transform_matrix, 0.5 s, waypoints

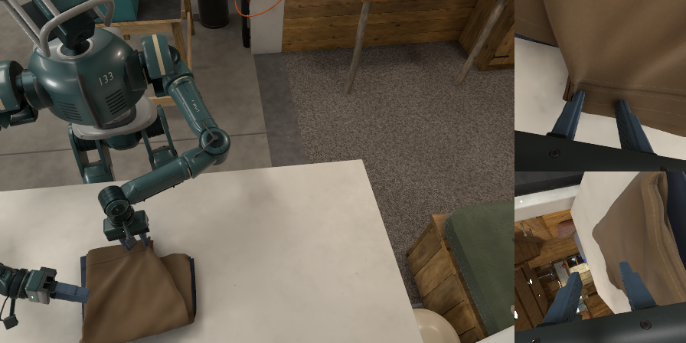R 619 -98 142, 33 86 -38, -14 -35 -92, 47. L 468 24 51, 11 1 -99, -2 -100 -1, 40. Base. Camera 1024 226 1086, -55 17 -82, 29 96 0
right matrix: 0.932 -0.142 0.333 0.619 -0.361 -0.354 0.862 -0.098 -0.004 -0.924 -0.382 0.142; gripper: 0.047
left matrix: 0.994 -0.023 0.108 0.468 -0.025 -1.000 0.010 0.024 0.108 -0.012 -0.994 0.051; gripper: 0.040
base: 0.000 0.000 0.000

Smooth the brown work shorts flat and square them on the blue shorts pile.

right matrix: 0.950 -0.155 0.270 0.552 -0.311 -0.431 0.847 -0.109 -0.015 -0.889 -0.458 0.136; gripper: 0.035
left matrix: 0.994 -0.022 0.107 0.468 -0.023 -1.000 0.013 0.025 0.106 -0.016 -0.994 0.050
